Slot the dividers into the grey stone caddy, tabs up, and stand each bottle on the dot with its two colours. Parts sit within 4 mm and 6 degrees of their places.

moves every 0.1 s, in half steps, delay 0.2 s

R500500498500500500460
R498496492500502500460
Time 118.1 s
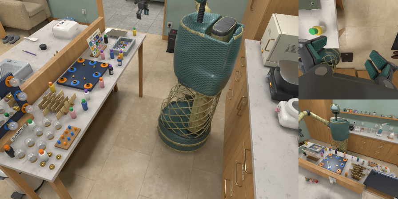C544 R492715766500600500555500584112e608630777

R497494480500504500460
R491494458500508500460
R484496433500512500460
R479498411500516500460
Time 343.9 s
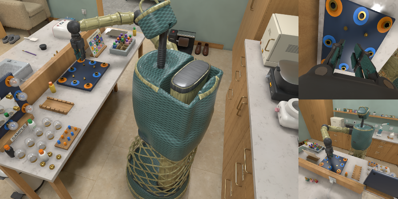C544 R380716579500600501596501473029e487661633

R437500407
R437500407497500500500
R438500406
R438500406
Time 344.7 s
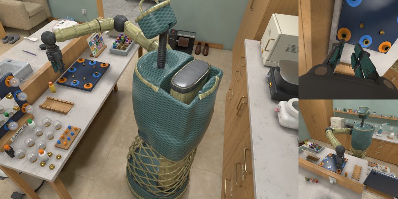C544 R353716539500600500596499473029e455660603

R461510441
R472516461e473516463
R484516477e484518480
R494514489
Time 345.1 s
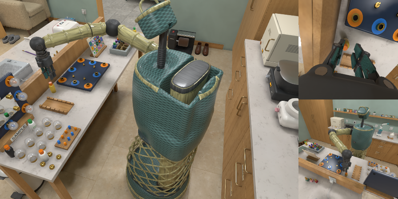C544 R345718526500600500596500473029e446662590

R499508498
hold
hold
hold
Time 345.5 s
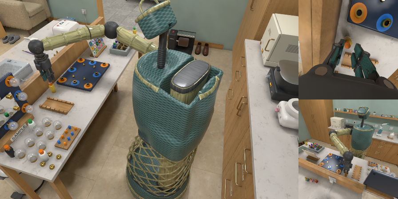C544 R344720524500600500596500473029e445664589

hold
hold
R500500503
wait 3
R499512498
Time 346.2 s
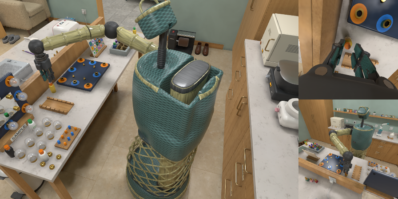C544 R344720525500600500596500473029e446664589

R497526500502500499500
R497538500
R497540500
R500534500
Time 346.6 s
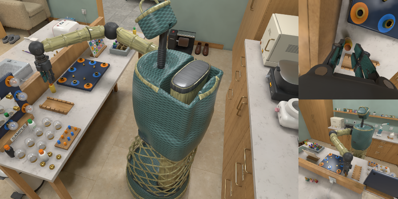C544 R343725525500600501596500473029e445666589

R500522500
R502510499
hold
hold
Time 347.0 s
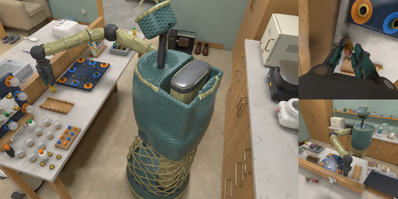C544 R343731525500600500596500473029e444669589

hold
R500500500500500500482
hold
hold
hold
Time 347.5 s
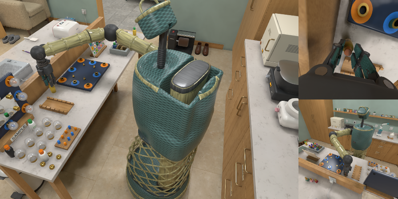C544 R343731525500600500596500473018e444669589

R500488500
R500468500500500500493
R500440500500500500504
R500418500
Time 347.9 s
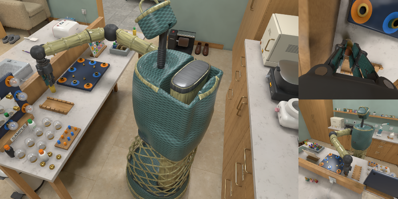C544 R343728525500600500596500473018e445667589

R505406503
R511404514
R525414531
R540432550
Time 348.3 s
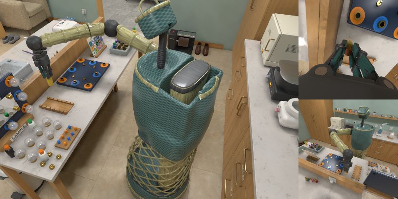C544 R344709526500600501596500473018e447658588

R553456570
R563480583
R569496591
R570502592e569510588
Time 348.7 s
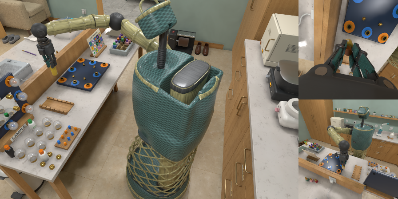C544 R355699540500600501596500473018e457652602

R571500589e574510584
R571502589
R570502592
R570502592
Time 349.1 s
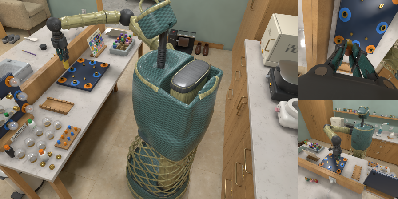C544 R370699559500600500596500473018e473653620

R570500592
R569500591e586510560
R571500589500500500500e586516557
R569500591
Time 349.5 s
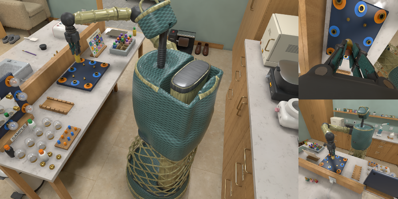C544 R385699579500600500596500473018e491654634

R570500592
R569500591
R569498588e585514537
R568498589e586518534
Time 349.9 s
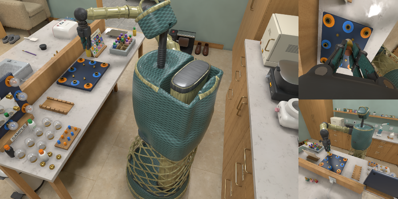C544 R400699599499600500596501473018e511657644

R569500591e585516530
R569500591e587514526
R569498588e583512521
R569498588e583514518
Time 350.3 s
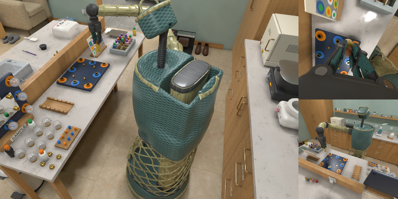C544 R415699618499600500596501473018e529660651

R569498591e581516515
R569500591
R568500586
R564498582
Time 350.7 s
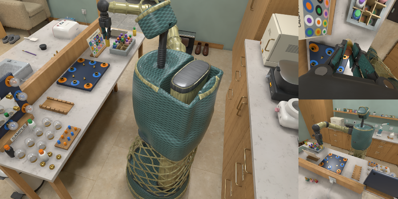C544 R430699638500600500596500473018e547664654

R556502571
R543508555
R528516539e528520503
R516520523e515520503
